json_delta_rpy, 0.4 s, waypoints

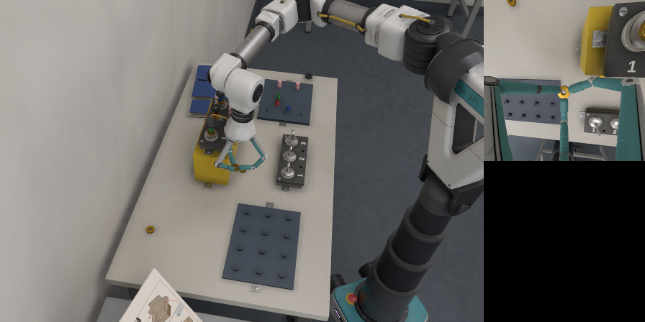R 461 -313 110, 12 6 -99, -86 -49 -13, 17, tips 0 -14 166, 14 7 167, -13 7 166. Base. Camera 743 461 1063, -25 -63 -74, -94 35 2

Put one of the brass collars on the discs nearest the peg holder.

{"arm": {"position": {"x": -174.2, "y": -6.9, "z": -35.1}, "rotation": {"roll": 1.4, "pitch": -1.7, "yaw": 0.2}, "grip": 0.01, "thumb": {"thumb_x": 0.0, "thumb_y": 3.8, "thumb_z": -1.8}, "index": {"index_x": -8.7, "index_y": -2.3, "index_z": -4.5}, "middle": {"middle_x": 7.6, "middle_y": -3.5, "middle_z": -4.2}}}
